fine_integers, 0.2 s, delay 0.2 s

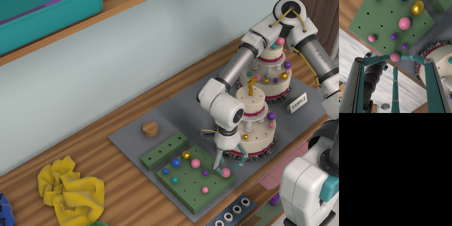R 319 24 104, 1 -7 -100, 19 -98 7, 40, tips 0 -27 200, 23 13 200, -23 13 200. Camera -177 645 1158, 56 -44 -71, -65 -76 -4
31902,2388,10385,30567,3012,97,4045,0,-2672,19957,2307,1343,19977,-2304,1303,19987

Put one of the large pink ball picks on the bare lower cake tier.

31904,2296,7784,30559,3003,95,4020,0,-2677,19953,2310,1356,19971,-2227,1250,19996
